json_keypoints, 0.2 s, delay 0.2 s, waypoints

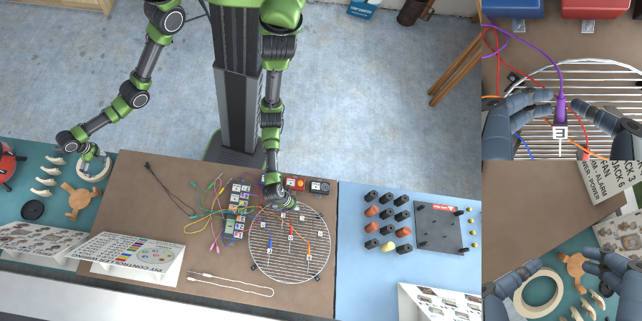R 612 -470 1016, 40 16 -90, 90 -21 37, 55, tips 0 -36 134, 12 36 135, -12 36 135. L 470 435 923, -4 0 -100, -9 100 0, 23, tips 0 21 129, 12 -19 130, -12 -19 130. Base. Camera 915 372 2389, -39 -14 -91, -33 94 0
{"right": {"points": [563.3, -489.2, 1124.4, 577.9, -462.3, 1002.5, 645.7, -478.3, 1030.1], "thumb": [0.0, -36.4, 134.0], "index": [11.5, 35.6, 135.4], "middle": [-11.5, 35.8, 135.3]}, "left": {"points": [473.8, 435.4, 1042.9, 467.6, 456.7, 923.0, 471.6, 414.0, 922.9], "thumb": [0.0, 20.6, 129.4], "index": [11.5, -19.3, 130.4], "middle": [-11.5, -19.3, 130.4]}, "base": [0.0, 0.0, 0.000]}

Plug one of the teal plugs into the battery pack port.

{"right": {"points": [563.3, -489.4, 1124.3, 577.6, -462.6, 1002.2, 645.9, -478.7, 1030.1], "thumb": [0.0, -36.6, 134.1], "index": [11.5, 35.4, 135.5], "middle": [-11.5, 35.8, 135.1]}, "left": {"points": [480.8, 429.2, 1077.8, 476.2, 450.1, 957.8, 480.4, 407.3, 957.9], "thumb": [0.0, 21.4, 129.9], "index": [11.5, -19.4, 130.4], "middle": [-11.5, -19.1, 130.6]}, "base": [-0.2, 0.1, 0.000]}
